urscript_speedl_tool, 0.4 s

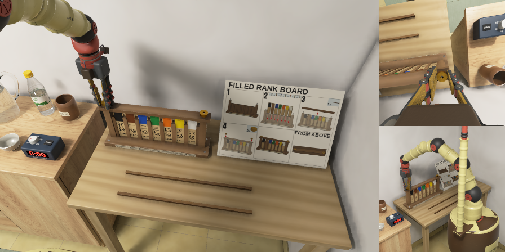R -313 616 726, 0 100 -1, -97 1 26, 29. Base. Camera 1605, 0 72 70, 100 0 0

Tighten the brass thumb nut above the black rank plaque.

speedl(in_tool([-0.004, 0.011, 0.000, -0.01, 0.01, 2.03]), a=5)
rq_move(221)
set_base([0.000, 0.000, 0.000])
